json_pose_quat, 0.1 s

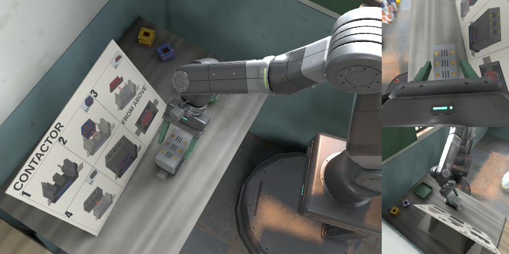R 570 77 87, 16 62 -77, 97 -25 0, 72. Camera 480 356 982, 7 -36 -93, -96 -27 4
{"arm": {"position": [0.570, 0.077, 0.087], "rotation": [0.207, -0.745, -0.576, -0.267], "gripper": 0.072}}

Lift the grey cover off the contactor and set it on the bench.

{"arm": {"position": [0.571, 0.084, 0.071], "rotation": [0.205, -0.745, -0.576, -0.268], "gripper": 0.063}}
